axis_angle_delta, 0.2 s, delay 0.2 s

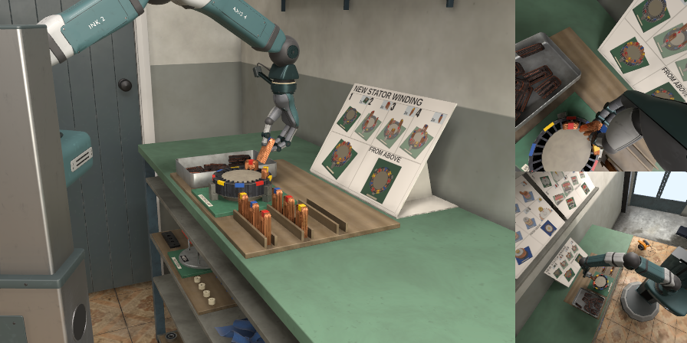R 403 -463 147, -28 53 -80, 38 -70 -60, 7, tips 15 35 123, 24 58 125, 6 57 126. Base. Camera -870 -470 462, 96 3 -29, 3 -100 -1

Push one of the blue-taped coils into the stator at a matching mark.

position: 0.1 -0.5 -2.3; rotation: 0.00 0.00 1.00 2.9; gripper: 0.0; thumb: 0.0 0.6 -0.2; index: -0.1 -0.2 -0.1; middle: 0.0 -0.4 -0.2
base: 0.0 0.0 0.0
